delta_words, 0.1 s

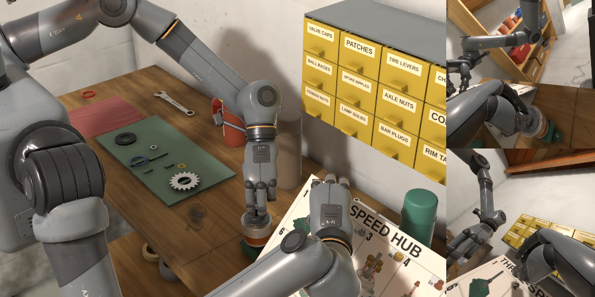R 149 649 814, 16 56 81, 8 -83 55, 12, tips 17 32 124, 25 61 124, 6 61 124, -14 61 121. L 31 748 931, 1 100 -1, 1 1 100, 10, tips 22 -35 123, 25 -62 125, 6 -60 123, -14 -43 56. Base. Camera 1780, -3 54 84, 100 5 0

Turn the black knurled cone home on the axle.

R right 1 away 1 tipaway 0t500500500i500500500m500499500r500500500 L right 1 down 1 away 1 tipaway 0 close 10t496485495i499510497m500506498r500500500 B500500500
